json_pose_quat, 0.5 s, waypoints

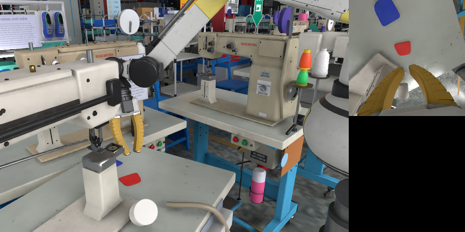R 535 398 901, -34 9 -94, -26 -96 0, 15. Camera -91 836 1308, 66 -66 -36, -71 -71 0
{"arm": {"position": [0.535, 0.398, 0.901], "rotation": [0.022, -0.976, 0.131, 0.175], "gripper": 0.015}}

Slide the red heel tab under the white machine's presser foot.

{"arm": {"position": [0.539, 0.399, 0.814], "rotation": [0.021, -0.978, 0.119, 0.170], "gripper": 0.014}}
